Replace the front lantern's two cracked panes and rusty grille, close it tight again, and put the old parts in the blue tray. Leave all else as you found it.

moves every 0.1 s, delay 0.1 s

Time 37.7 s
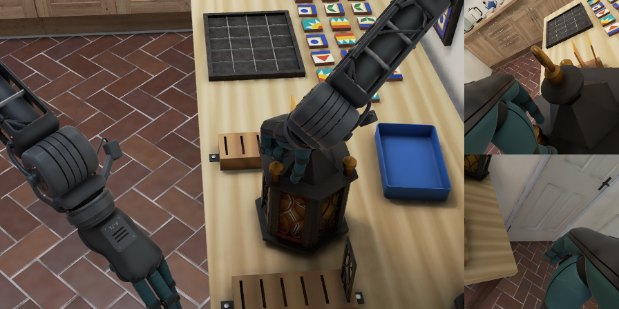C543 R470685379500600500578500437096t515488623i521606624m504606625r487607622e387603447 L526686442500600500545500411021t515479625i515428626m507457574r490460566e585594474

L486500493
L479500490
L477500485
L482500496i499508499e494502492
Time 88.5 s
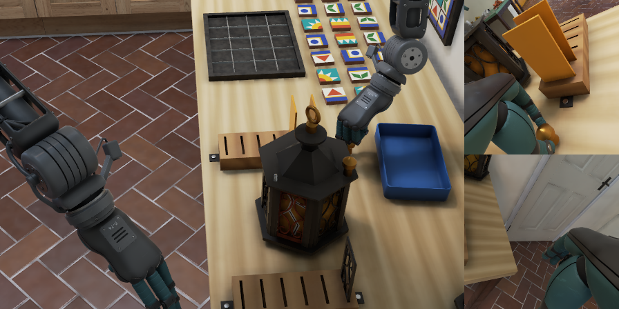C543 R470685379500600500578500437096t515488623i521606624m504606625r487607622e387603447 L565727502500600500579500561010t515471624i515437625m507455562r489457556e580594540

hold
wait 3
Lt501491498i501509498
L501502500t501500500i500501500
Lt500502500i500498500e495503501
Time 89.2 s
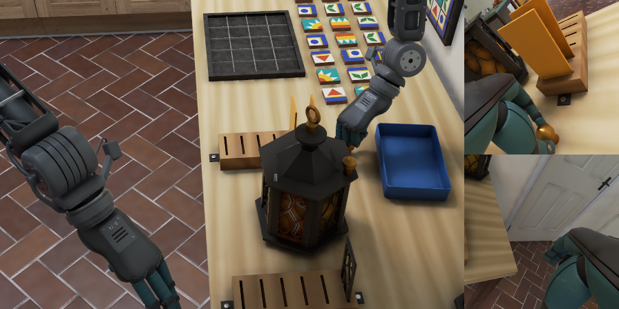C543 R470685379500600500578500437096t515488623i521606624m504606625r487607622e387603447 L565728503500600500579500561011t515471624i515436626m507455562r489457556e579596540

L500500499t500504500i500496500
L500494500t499510500i500489500m500500502r500501502
L501485500t500514500i500486500m500503504r500501505
L501472499t500509500i500490500m500502507r501501505
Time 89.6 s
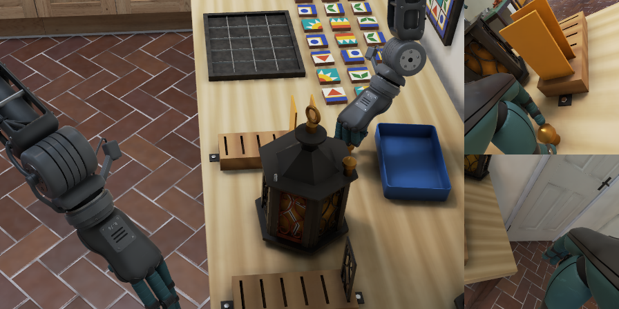C543 R470685379500600500578500437096t515488623i521606624m504606625r487607622e387603447 L566727502501600500579500561022t515478624i515428626m506455564r489458557e579595541

L501461497500501501500m500502508r501501506
L503454490500502501500m500500506r500501505
L505453482500503500500m500499504r500501504
L506457473500503500500
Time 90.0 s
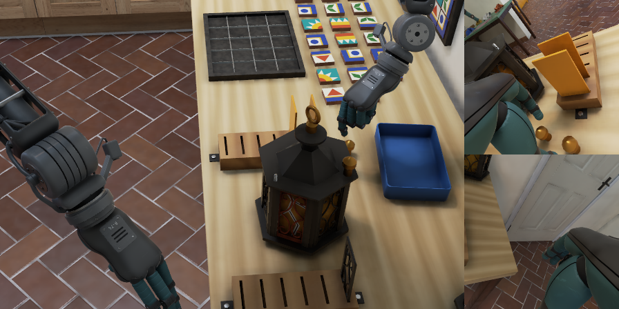C543 R470685379500600500578500437096t515488623i521606624m504606625r487607622e387603447 L566710499500600500581500559031t515485624i515421626m507457572r490460564e586583547

L509462465500503501500m500500502r500500501
L509469458500503501500r500500501
L507474454500503500500
L500475452500502500500
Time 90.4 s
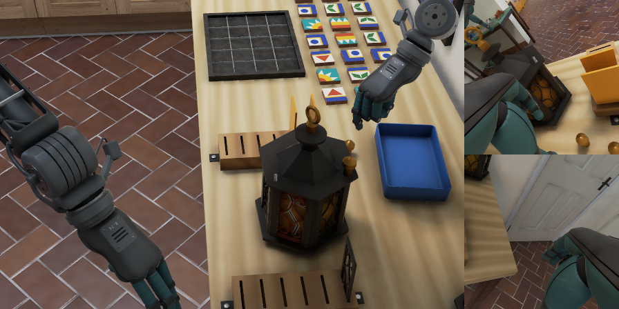C543 R470685379500600500578500437096t515488623i521606624m504606625r487607622e387603447 L570694484500600500583500555031t515485624i515421626m507457574r490460566e592573545

L494475453500502500500e510501483
L485475456500503500500
L478475458500503501500
L472477461500503501500
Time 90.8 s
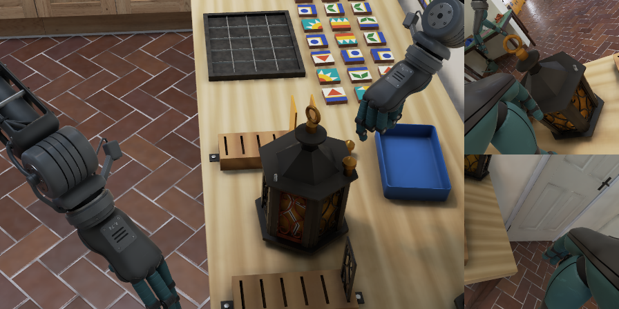C543 R470685379500600500578500437096t515488623i521606624m504606625r487607622e387603447 L566683464500600500585500552031t515485624i515421626m507457574r490460566e596574538

L470480463
L473488469500502500500
L479497477
L488505487
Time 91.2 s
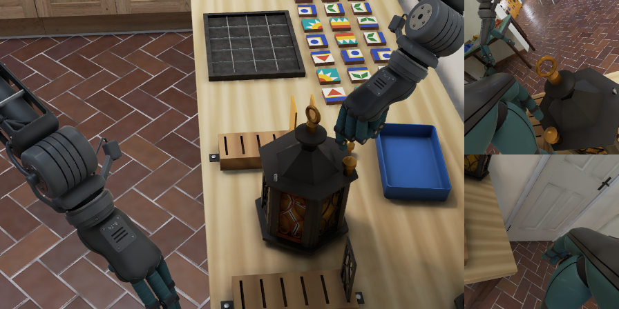C543 R470685379500600500578500437096t515488623i521606624m504606625r487607622e387603447 L555677449500600500587500549031t515485624i515421626m507457574r490460566e597579530

L496510497
L500508501
hold
hold
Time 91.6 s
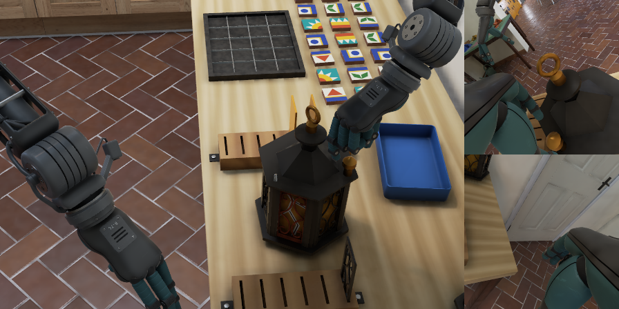C543 R470685379500600500578500437096t515488623i521606624m504606625r487607622e387603447 L553680447500600500587500549031t515485624i515421626m507457574r490460566e597582527

hold
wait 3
L500508500t500495500i500506500
L499515500
L499519500500501500500t500495500i500506500
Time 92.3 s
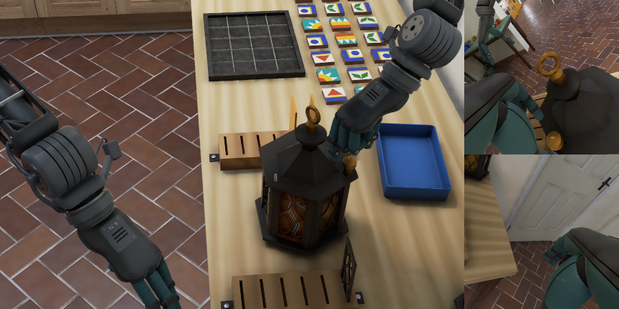C543 R470685379500600500578500437096t515488623i521606624m504606625r487607622e387603447 L553682447500600500587500549027t515483624i515424626m507457574r490460566e596584526

L500517500t500496500i500506500
L500510500t500496500i500506500
L500503500t500496500i500506500
Lt500496500i500506500
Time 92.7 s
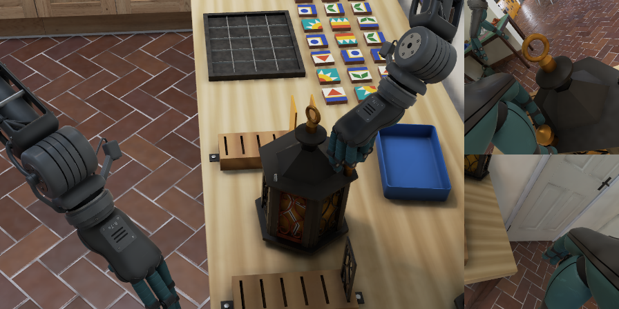C543 R470685379500600500578500437096t515488623i521606624m504606625r487607622e387603447 L552687447500600500588500548019t515478624i515431626m507457574r490460566e595586525

Lt500496500i500506500
Lt500496500i501507500
Lt500496500i500502499
Lt500499500i500504499
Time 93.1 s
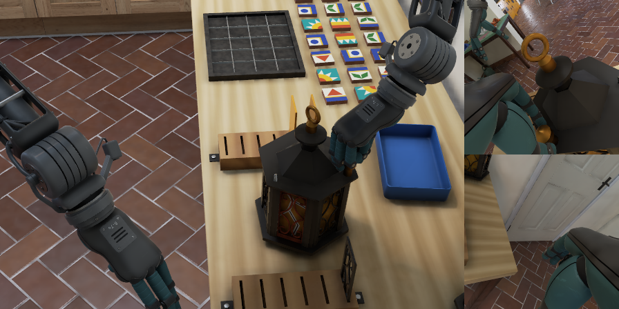C543 R470685379500600500578500437096t515488623i521606624m504606625r487607622e387603447 L552687447500600500588500548012t515474625i515437626m507457574r490460566e595586525

Lt501491498i502512496m500500499r500500499
Lt502482494i504522492m500500497r500500497
Lt502475491i505528488
L500500500i504527489m500500497r500500497
L500500500500497500500m500500497r500500497
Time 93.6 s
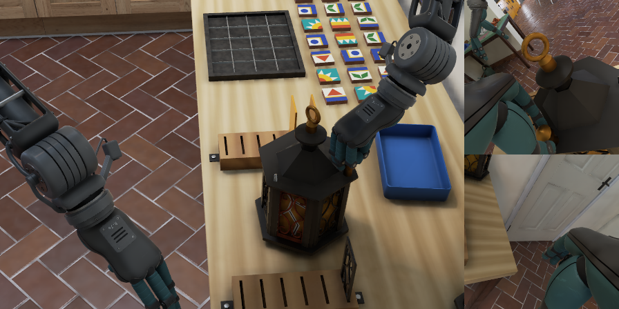C543 R470685379500600500578500437096t515488623i521606624m504606625r487607622e387603447 L552688447500600500588500548009t516472624i516438626m507457572r490460563e595587525

L500500500500485500500m500500497e501495507
L500500501500473500500m500500497r500500497
L500500501500468500500e490501524
L500500501500468500500t506475492m500500497r500499497e479510531
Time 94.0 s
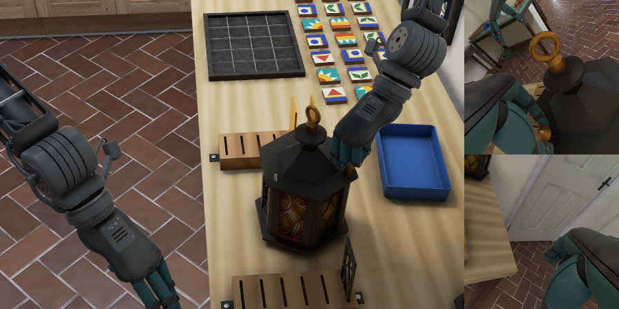C543 R470685379500600500578500437096t515488623i521606624m504606625r487607622e387603447 L552688447500600500571500570009t512472624i519439626m507457568r490460560e595585527

L500500501500469500500e472515533
L500500501500468500500t508475492m500500497r500499498
L500500501500467500500
L500500501500466500500t509475492m500499498r500499499
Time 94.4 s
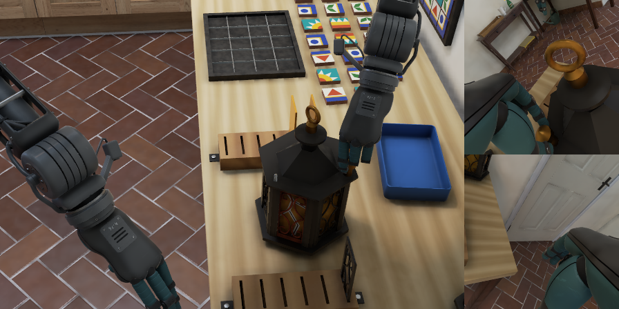C543 R470685379500600500578500437096t515488623i521606624m504606625r487607622e387603447 L552687446500600500526500597009t512472624i519439626m507457565r490459557e579593544

L500501501500465500500
L500501502500469500500
L500501503500481500500
hold
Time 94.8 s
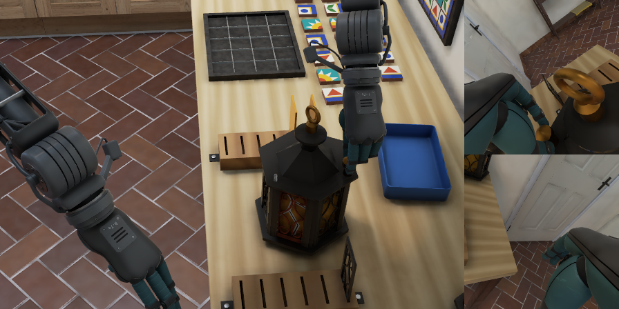C543 R470685379500600500578500437096t515488623i521606624m504606625r487607622e387603447 L553687446500600499485501599009t514472624i519439626m507456563r490458556e559601552

Lt508476491m500499499r500499499
hold
hold
Lt504484495i500519493
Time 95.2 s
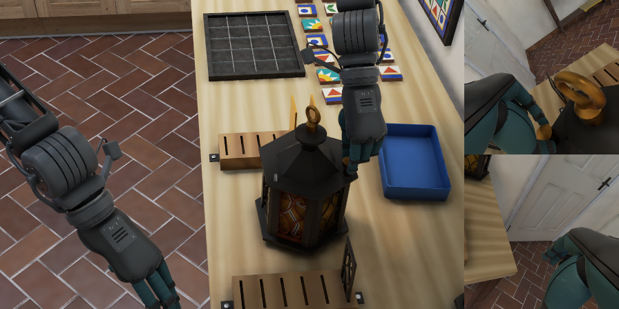C543 R470685379500600500578500437096t515488623i521606624m504606625r487607622e387603447 L553687446500600499484501599010t517471624i519438626m507455563r490457556e558601552

L498502502t500496499i500505499
Lt499502500i501499500
L499501502501502500500t499504500i501497500
L498501501501513500500t499507500i501493499m500501502r500501501
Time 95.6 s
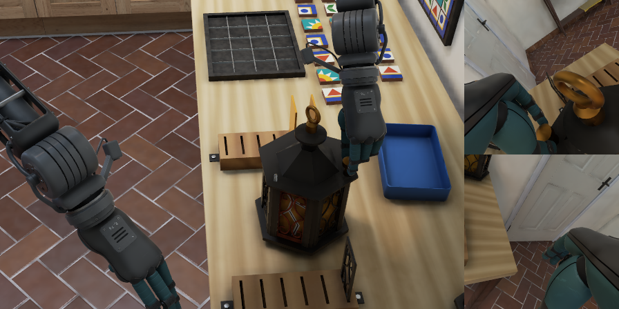C543 R470685379500600500578500437096t515488623i521606624m504606625r487607622e387603447 L553687447500600499485501599013t516473624i518435627m507455563r490457556e558601553

L499500499501524500500t499507500i499490498m500501505r500501505
L502499499500531500500t499503500i498492499m500500506r500501505e549481480
L501500500500533500500i497497500m500500506r500501505e542482479
L499500500500533500500i498501500m500500506r500501505e537484476
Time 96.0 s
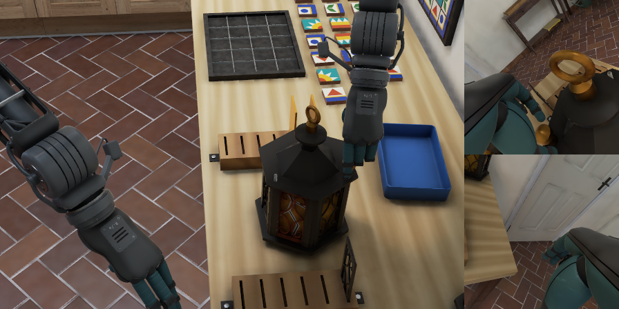C543 R470685379500600500578500437096t515488623i521606624m504606625r487607622e387603447 L552688447500600500521500598023t515479624i517426625m507455568r490458560e573596547

L500499499500531500500m500501505r500501505
L501499500500521500500
L501499500500509501500r500501502
hold
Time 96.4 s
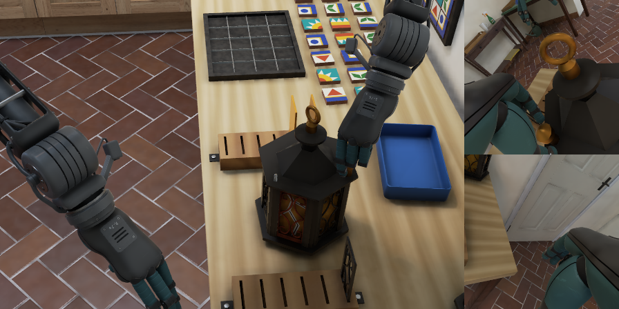C543 R470685379500600500578500437096t515488623i521606624m504606625r487607622e387603447 L553687447500600500554500584022t515479624i515427625m507456574r490459566e586590538

hold
hold
L494500505
L490500511
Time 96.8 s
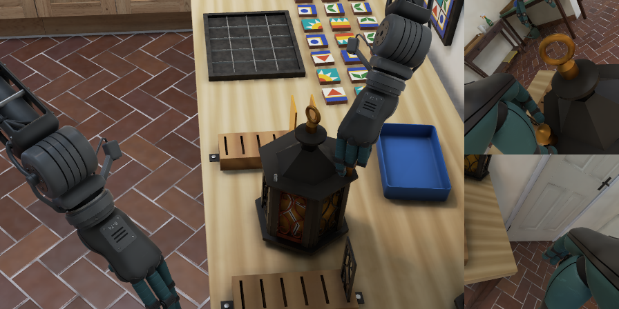C543 R470685379500600500578500437096t515488623i521606624m504606625r487607622e387603447 L552687447500600500555500584022t515479624i515427625m507456574r490460566e586590538

L496500517
L507500517
L512500505
L513500491
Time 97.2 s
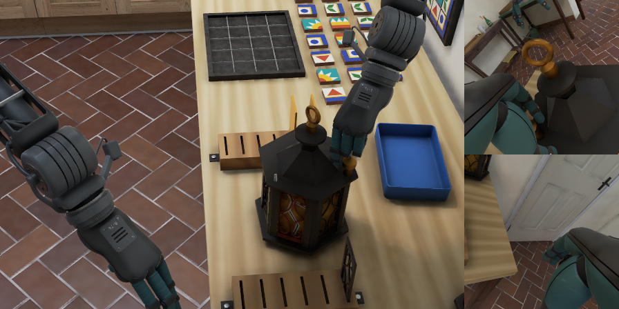C543 R470685379500600500578500437096t515488623i521606624m504606625r487607622e387603447 L552687454500600500555500584022t515479624i516427625m507456574r490460566e587587541

L519500486
L525499487i498501500
L514499486500500498500i498507500
L492500487i499508500
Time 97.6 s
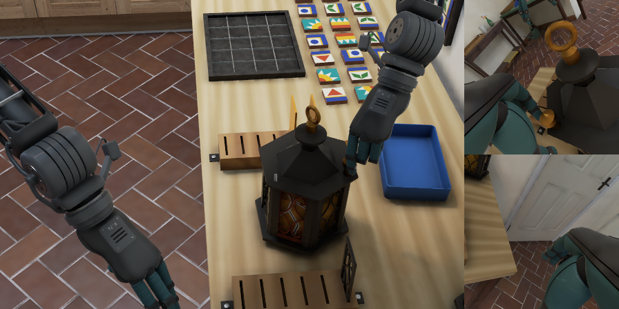C543 R470685379500600500578500437096t515488623i521606624m504606625r487607622e387603447 L559687449500600500555500584023t515479624i515425625m507456574r490460566e589586538

L476500497i500502500
L476500513
L489501523i500499500
L504500519
